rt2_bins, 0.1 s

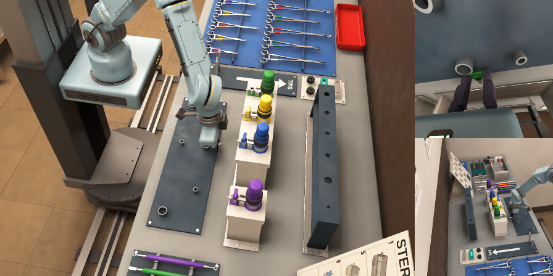R 489 -305 16, 16 0 -99, -4 100 0, 23. Base. Camera 607 -1026 917, -12 62 -77, 98 19 0

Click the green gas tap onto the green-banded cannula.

0 128 128 132 129 126 125 255 128 128 128
